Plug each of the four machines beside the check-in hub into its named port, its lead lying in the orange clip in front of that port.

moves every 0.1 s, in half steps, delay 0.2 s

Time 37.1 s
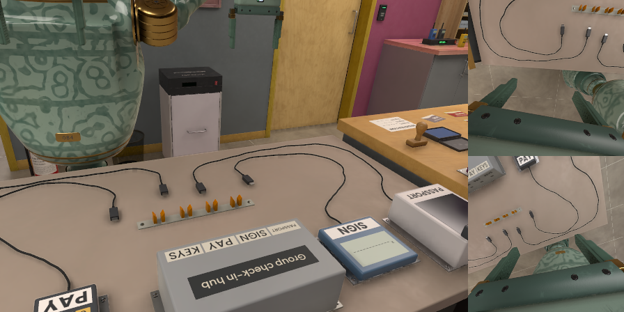C527 R423532403500600500403500477110e351484399 L521541485500600500403501477110e491499550

hold
B495501506
B484502521
B471502538
B464502548
B466503545
B475502532
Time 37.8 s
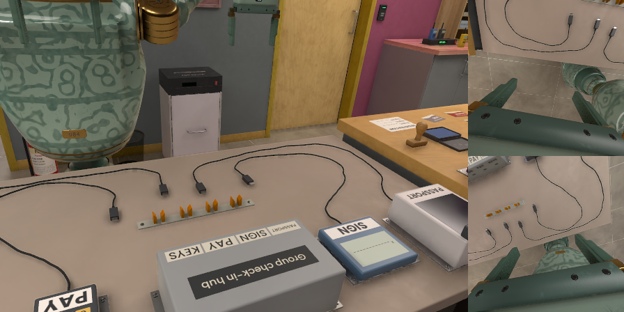C527 R429532413500600501405500469110e356484403 L520541503500600501405501469110e487498562

L500500490 B489501514
hold
hold
hold
hold
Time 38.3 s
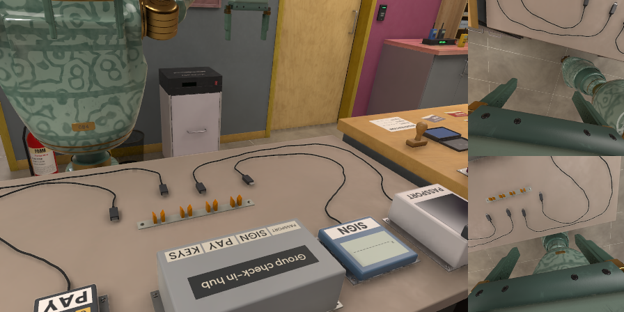C527 R433532425500600500408500462110e363484411 L517541522500600500408500462110e478499582

hold
hold
L501502496500500500460
L500514483498500499460
L499528464494498498460
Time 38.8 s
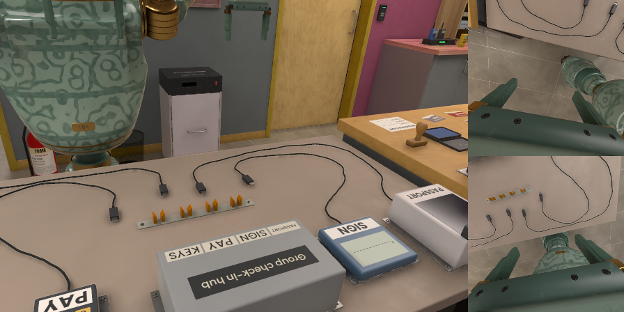C527 R433532425500600500408500462110e363484411 L517541522500600501408501462110e478499582

L499546443491498496462
L501558427489498495500e563540484
L503564418489498495500e574544477
L502566415486496495500e572540468
L501566414486496495500e570538462
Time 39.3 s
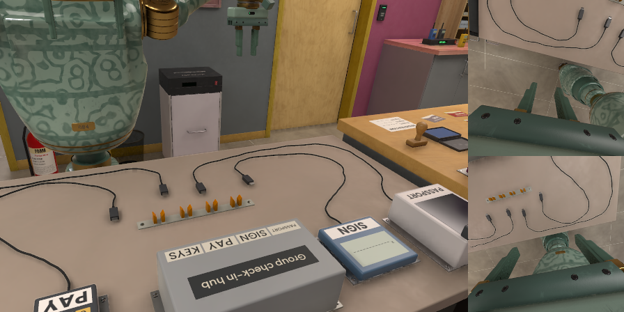C527 R433532425500600500408500462110e363484411 L518552508504600494408501460036e488504579

L501566414487498493500e569536456
L501568414487498493500e566534449
L501566414485496494500e562534446
L499566416485496494500
L501566414487498493500
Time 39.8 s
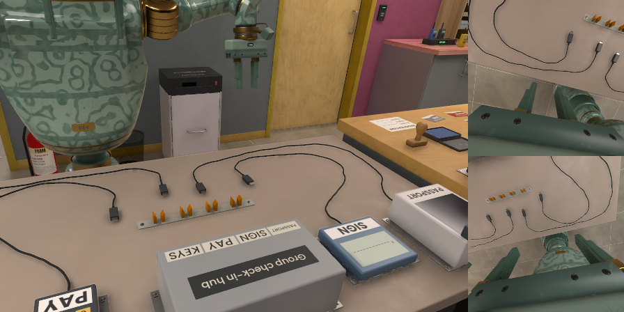C527 R433532425500600500408500462110e363484411 L518571485509598484410501457036e507514568

L502566415487498493500
L502566415486496495500
L502566415486496495500
L502566415487496493500
L502564420487498493500
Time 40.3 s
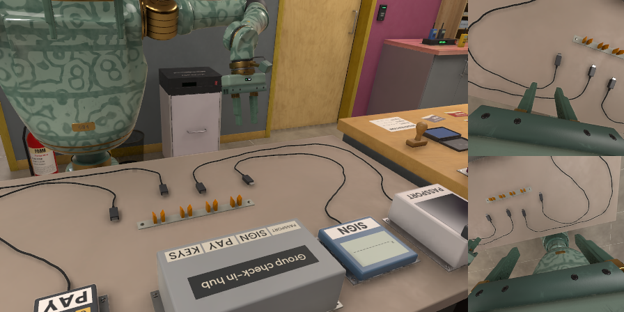C527 R433532425500600500408500462110e363484411 L519590461514595473411500454036e522522549

L501558427487498493500
L504546444491498496500
L503530462492498497500
L501516478
L501506491
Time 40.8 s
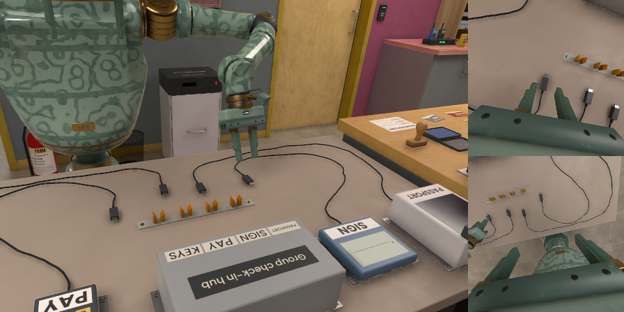C527 R433532425500600500408500462110e363484411 L519605442519591464412500453036e529533529

L501502498
hold
L500500500
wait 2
L500514503
L503530507500502500500
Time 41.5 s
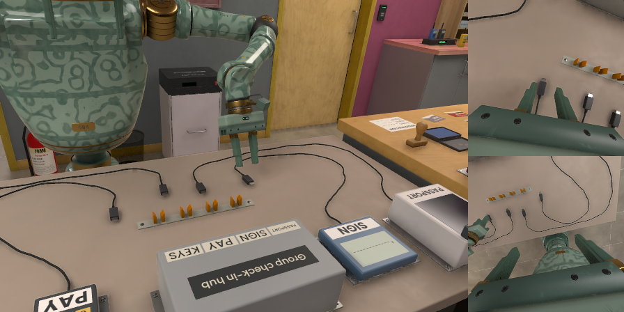C527 R433532425500600500408500462110e363484411 L519607440520591463412500452036e530535527

L503540510500504500500
L501542508498504499500
L501538506
L500530503
L500516500
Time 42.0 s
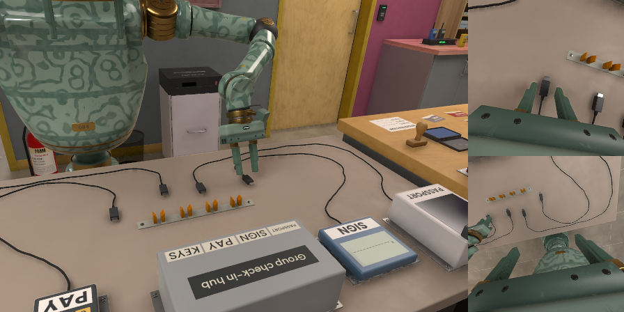C527 R433532425500600500408500462110e363484411 L520615441519591462411500454036e529537526

hold
L500504500
hold
L500504500502500501464
hold
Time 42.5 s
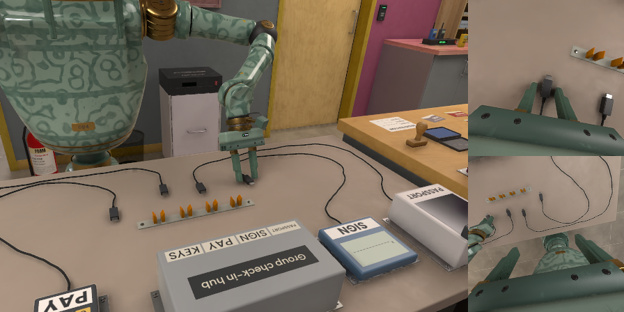C527 R433532425500600500408500462110e363484411 L520619442520590462411500454036e529538525

L494502498
hold
hold
hold
hold
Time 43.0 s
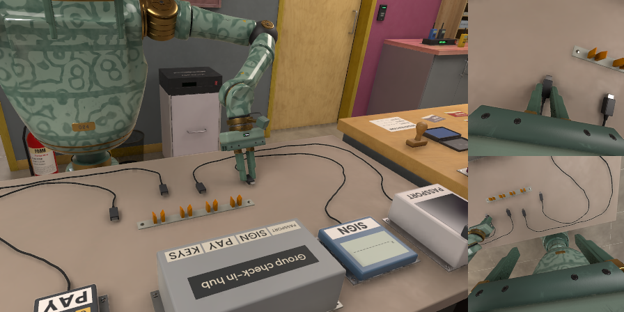C527 R433532425500600500408500462110e363484411 L521619442520591463411501454017e529538525

L495480496499502502500
L489460487499504502500
L474458464500504500500
L455468436500504500500e504516436
L445482418500504500500e502524412
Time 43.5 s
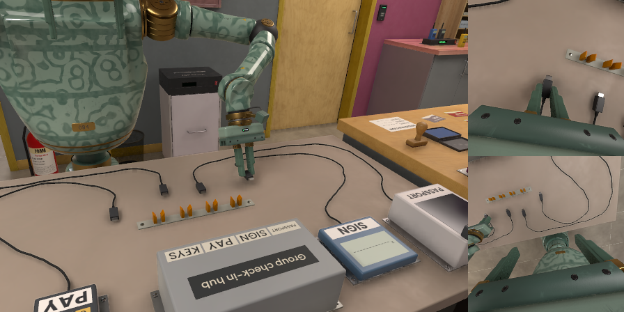C527 R433532425500600500408500462110e363484411 L519614440519591462410500456017e529537526

L441492411501504498500
L441498411498504499500
L445498408498504499500
L464498407498504499500
L484498409
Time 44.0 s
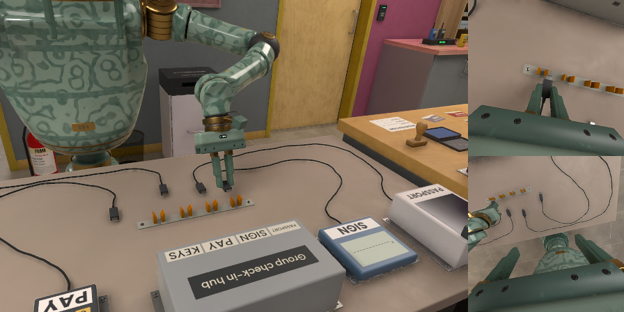C527 R433532425500600500408500462110e363484411 L504611417517591462409500459017e529544503

L503498428
L511498451
L510500475
L507500490
hold
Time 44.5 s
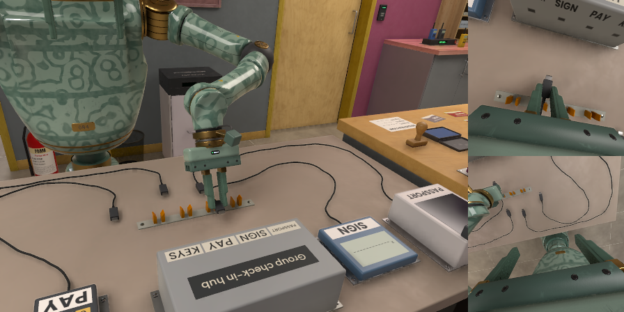C527 R433532425500600500408500462110e363484411 L502611398517591461408500460017e523548485

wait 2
L500498500
L500502500
L499520494
L502538484
L517534453e478512462
L532518422
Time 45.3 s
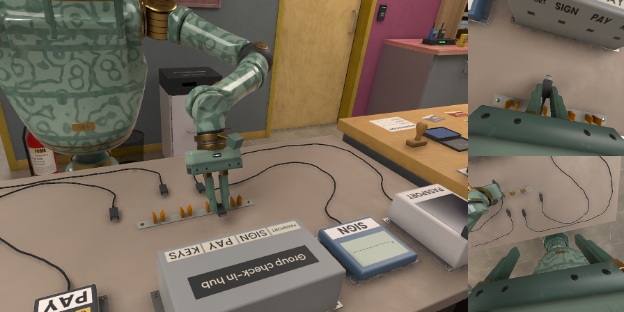C527 R433532425500600500408500462110e363484411 L503613396517591461408500460017e522549483

L536500413
L535484421
L523464448494500498500
L510452475491500496500
L503462492
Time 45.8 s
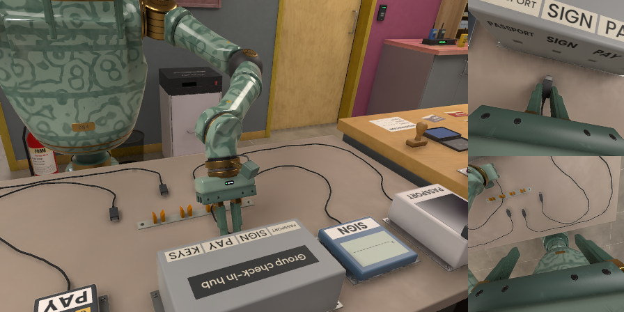C527 R433532425500600500408500462110e363484411 L510617379516591462408500460017e513551470

L502478497
hold
hold
L499498502
hold
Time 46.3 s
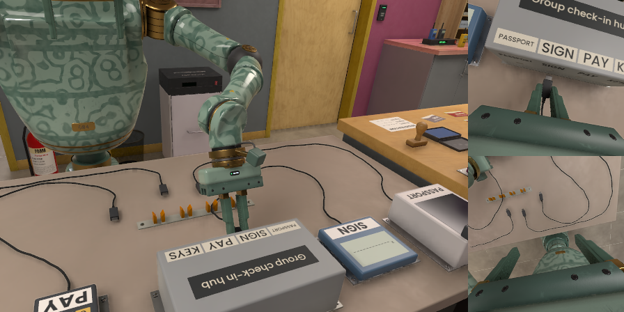C527 R433532425500600500408500462110e363484411 L512609375518589458408500460017e514549469

hold
hold
L502500494
L502500487
L503498485
L505498486
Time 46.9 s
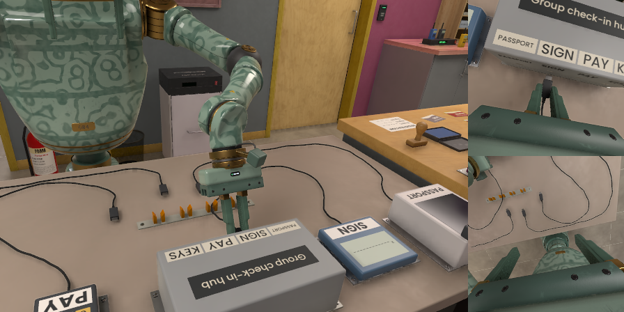C527 R433532425500600500408500462110e363484411 L512609374518589458408500460017e513549468

L505498486
L506498485
L509498477
L512498474
L510498475
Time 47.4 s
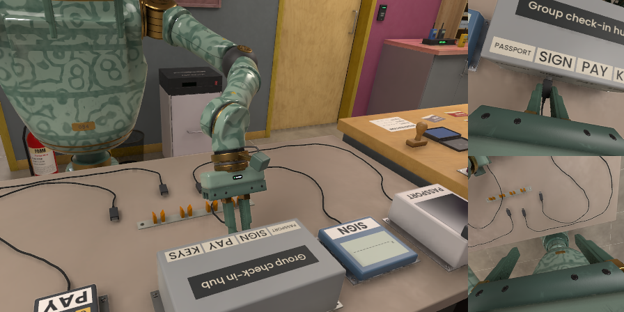C527 R433532426500600500408500462110e363484411 L513609372518590460408500460017e511549465

hold
hold
hold
L510498475
L512498474
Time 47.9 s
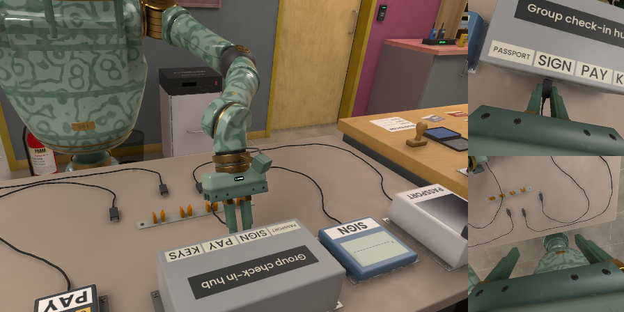C527 R433532426500600500408500462110e363484411 L513609371517590461408500460017e509549463

L512498474
hold
hold
L514498471
L513498468
hold
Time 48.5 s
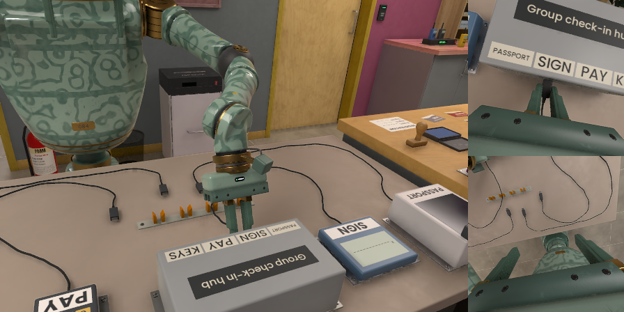C527 R433532426500600500408500462110e363484411 L513609370517591462408500460017e508549462

hold
L509500481
L503500492492500497513
L501500496
L499502502
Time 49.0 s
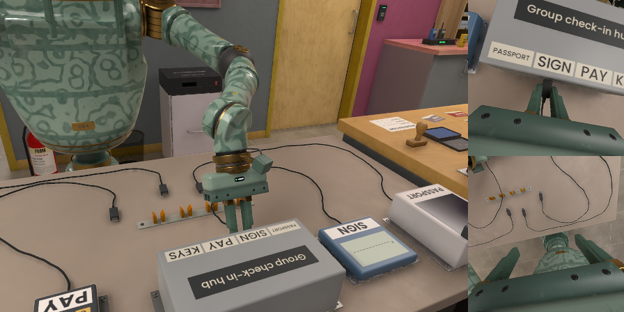C527 R433532426500600500408500462110e363484411 L513609370517591461408500460017e508549463

L498494506
L498494506
L498490506
L495482511
L489476522e520484520
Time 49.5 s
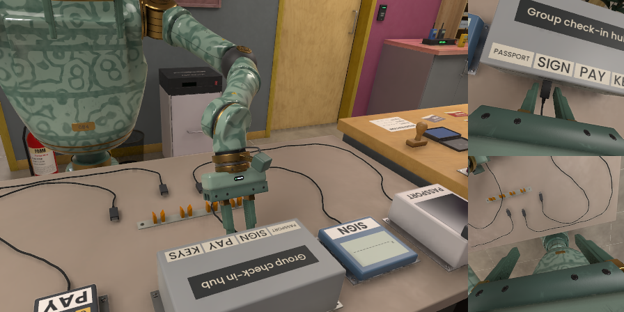C527 R433532425500600500408500462110e363484411 L513609370518589459408500460030e510549464

L483478537500500500470e528484530
L475490558503500502500e532490541
L466502574508502503500
L460516582
L460526579503500502500
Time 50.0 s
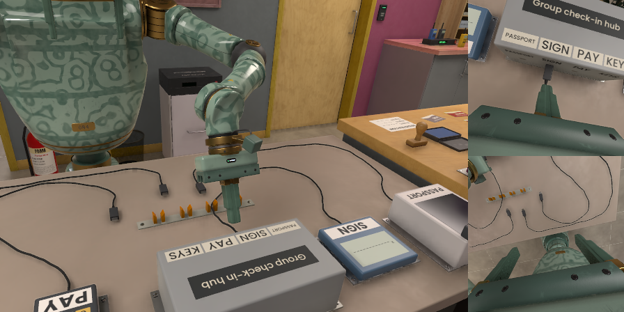C527 R433532425500600501408500462110e363484411 L509605380517590459408500460000e516546471

L468536568
L477542552
L485542534
L490536520
L495524511
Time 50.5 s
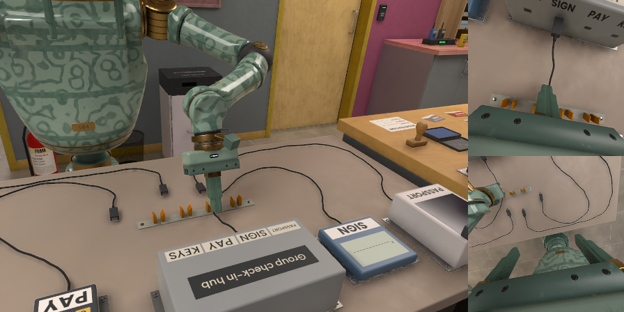C527 R433532425500600501408500462110e363484411 L501613397517591461408500461000e522549483

L496512505
L498506503
hold
hold
hold
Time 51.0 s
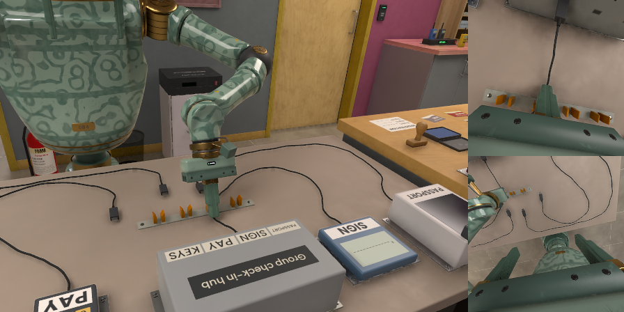C527 R433532425500600500408500462110e363484411 L500618399517591461408500461000e522551484

L499486502
L498470503
L496456509
L493452520500500500536
L486468539
L481492558500498500500e515486533
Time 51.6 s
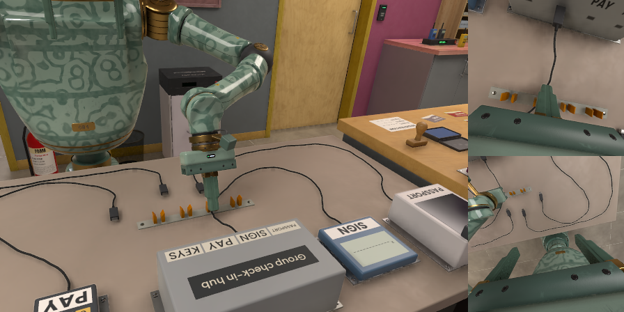C527 R433532425500600500408500462110e363484411 L499612400516591461408500461000e523549485

L476504571
L474506580502498501500
L476508581
L478510571500498500500
L484508553
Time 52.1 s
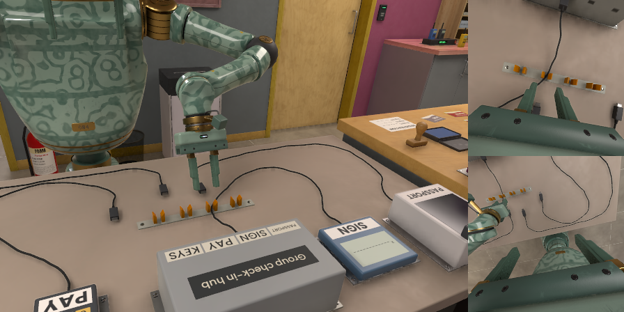C527 R433532425500600501408500462110e363484411 L494609416517590461408500460036e527546495

L490506535
L495504521
L497502510502498501500
L499500504
hold
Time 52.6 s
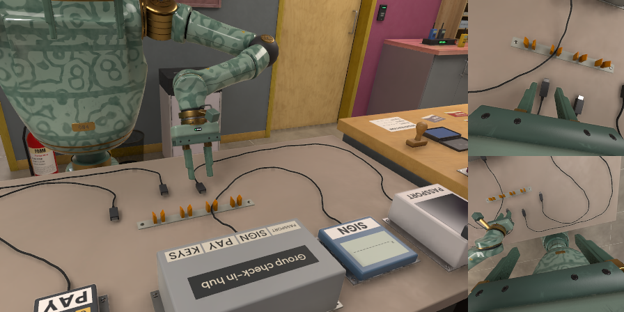C527 R433532425500600500408500462110e363484411 L490611429517590461409500459036e528546503

L499500502
hold
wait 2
L499514502500502500500
L497530500500504500500
L497536500500504500500
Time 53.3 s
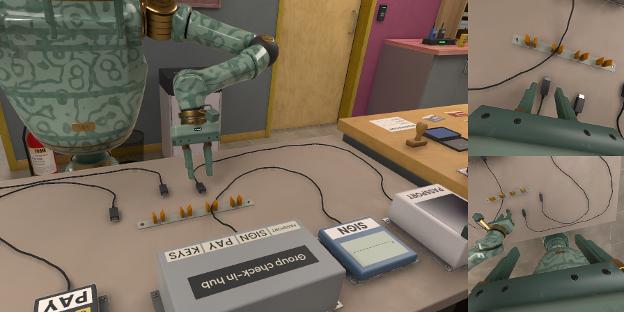C527 R433532425500600500408500462110e363484411 L490611429517591461409500458036e528546503

L499530502
L499518502
hold
hold
L500502500500500500464
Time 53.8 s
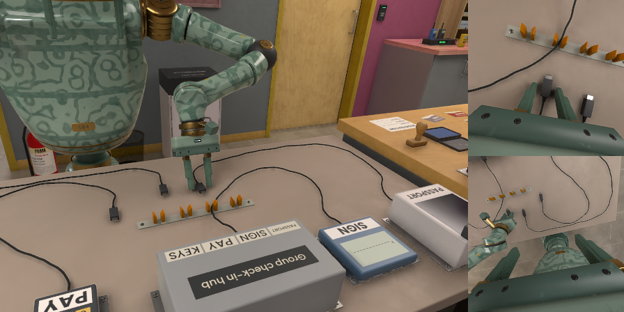C527 R433532425500600500408500462110e363484411 L490619429517591461408500460036e527549503

hold
hold
hold
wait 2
L500480497
L506460492
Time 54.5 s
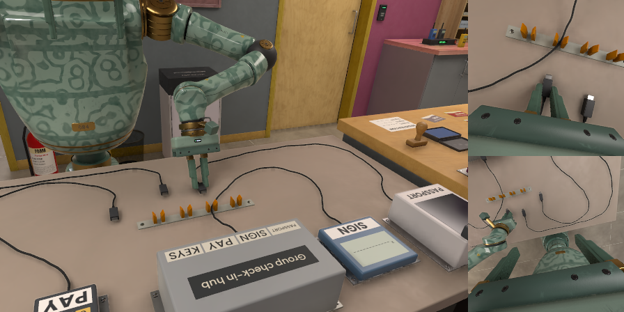C527 R433532425500600500408500462110e363484411 L490619430517591461408500460017e527549503

L532456476
L561468457
L577482445
L580492437498500499500e500486483
L570498430
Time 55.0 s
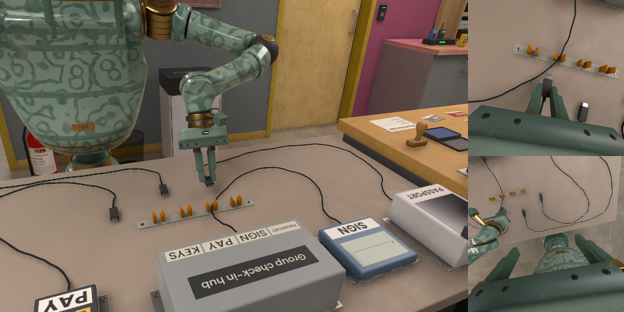C527 R433532425500600500408500462110e363484411 L497611424517591461408500460017e528545504

L558498431
L539498442
L523498458
L510500475
L504500491
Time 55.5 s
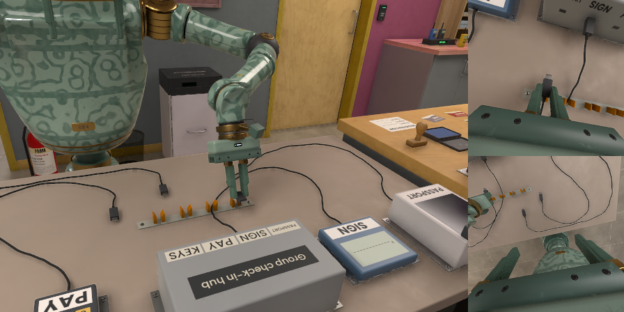C527 R433532425500600500408500462110e363484411 L514610407516591462408500460017e527544496

L500498497
L498498499
hold
L500500500
hold
hold
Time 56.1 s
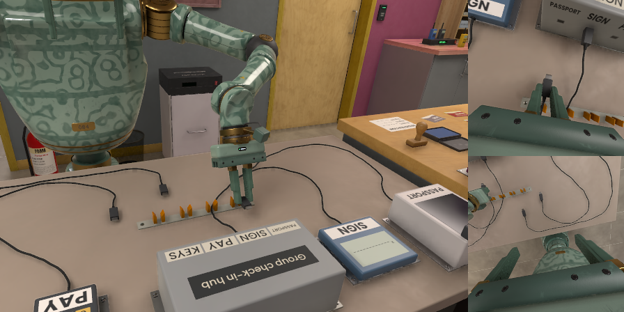C527 R433532425500600500408500462110e363484411 L516610403517591461408500460017e526545493

hold
hold
L499498502
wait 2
L502520497
L508540486
L518536454
L531518423
L536500413
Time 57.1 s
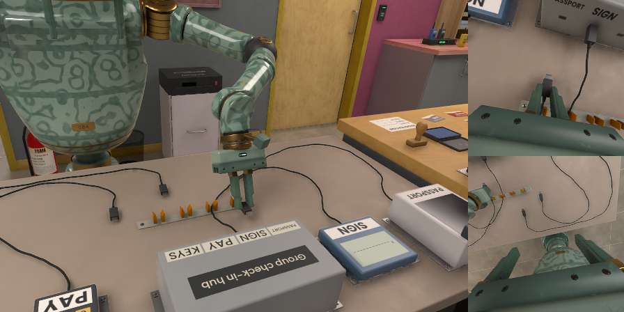C527 R433532425500600500408500462110e363484411 L516615402517591461408500460017e525547491

L534486419
L522468446495500496500
L507456473492500494500
L503462490
L502478494
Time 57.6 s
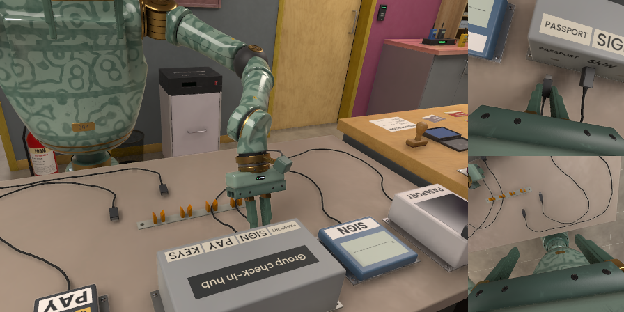C527 R433532425500600500408500462110e363484411 L524615383517591461408500461017e518549476

hold
hold
L499498502
hold
hold
